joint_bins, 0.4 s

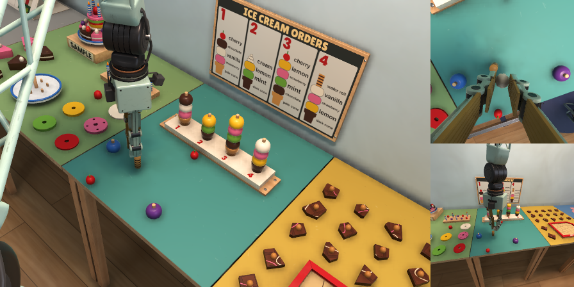R joints -33 49 120 1 11 62, 580 359 112, 0 0 -100, -50 -87 -1, 26. Torso joints 224. Camera 61 -288 883, 60 43 -67, 64 -76 9

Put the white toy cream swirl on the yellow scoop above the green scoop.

146 126 100 127 158 111 23 128
